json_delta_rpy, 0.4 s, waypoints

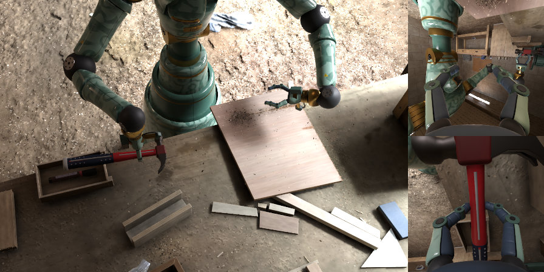R 393 -260 117, 0 3 -100, 99 -12 0, 16, tips 0 -11 95, 0 15 96. L 340 158 151, -54 -77 -34, 82 -57 0, 44, tips 0 28 96, 0 -27 97. Camera 1051 -358 1272, -48 21 -85, 33 94 5

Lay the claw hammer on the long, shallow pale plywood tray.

{"right": {"position": {"x": -28.6, "y": -97.2, "z": 2.1}, "rotation": {"roll": -1.1, "pitch": -0.1, "yaw": 2.5}, "grip": 0.01, "thumb": {"thumb_x": 0.0, "thumb_y": 26.1, "thumb_z": -19.0}, "index": {"index_x": 0.0, "index_y": -38.6, "index_z": -31.2}}, "left": {"position": {"x": -0.1, "y": -0.1, "z": 0.0}, "grip": 0.54, "thumb": {"thumb_x": 0.0, "thumb_y": 0.1, "thumb_z": 0.0}, "index": {"index_x": 0.0, "index_y": -1.1, "index_z": -0.2}}}
